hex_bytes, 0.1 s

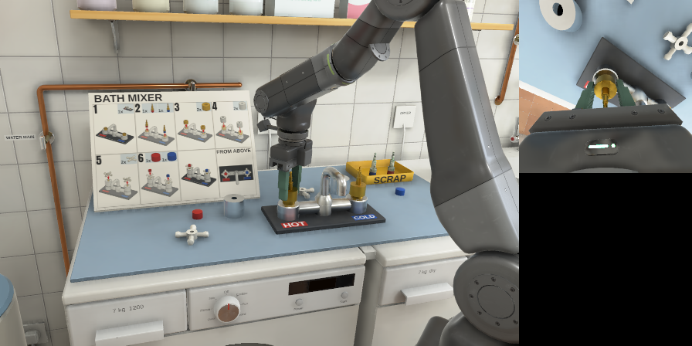R 82 387 895, 0 100 0, 60 0 80, 40. Base. Camera 471, 1 36 93, 100 -3 0

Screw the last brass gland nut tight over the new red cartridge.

8008008008008008008B9800800800
